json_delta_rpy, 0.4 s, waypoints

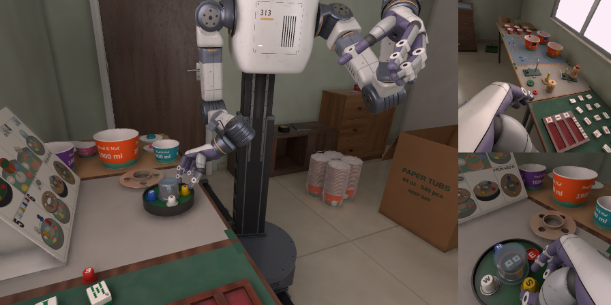R 359 -313 824, 40 -39 -83, -70 -71 0, 17, tips 15 24 124, 15 70 125, 7 43 73, -10 40 65, -22 39 59. L 625 17 1184, 11 -73 -67, -98 -19 5, 96, tips 15 12 123, 21 -106 124, 4 -106 125, -13 -107 122, -28 -104 102. Base. Camera 1078 -285 1200, -92 13 -36, 13 99 3

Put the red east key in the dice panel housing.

{"right": {"position": {"x": 26.7, "y": -21.2, "z": 69.9}, "rotation": {"roll": -0.3, "pitch": -0.5, "yaw": 6.1}, "thumb": {"thumb_x": 0.2, "thumb_y": -0.1, "thumb_z": 0.1}, "index": {"index_x": -0.2, "index_y": -0.1, "index_z": 0.0}, "middle": {"middle_x": -1.0, "middle_y": -0.2, "middle_z": 0.6}, "ring": {"ring_x": 0.0, "ring_y": 0.0, "ring_z": 0.1}, "little": {"little_x": 0.2, "little_y": 0.0, "little_z": 0.5}}, "left": {"position": {"x": -0.2, "y": 0.2, "z": 0.0}}, "base": {"forward": -0.1, "left": 0.0, "turn_left": 0.0}}
